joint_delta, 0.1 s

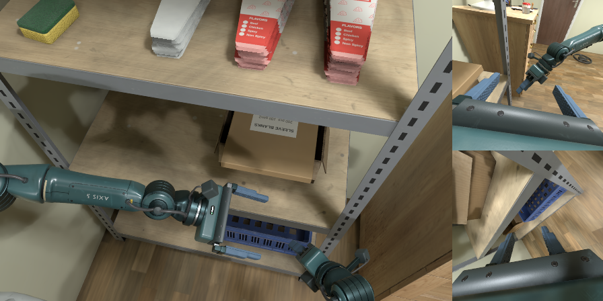R joints 84 84 -103 116 -94 33 -118, 457 -312 35, 51 39 -76, -35 -72 -61, 56. L joints 102 13 -106 96 -41 8 -46, 439 -198 204, 8 -93 -35, -99 -5 -10, 110. Torso joints 82. Camera 162 -209 922, 52 14 -84, 22 -97 -2

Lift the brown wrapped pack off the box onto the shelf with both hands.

R500500500500501501499500 L481487479518571341606500
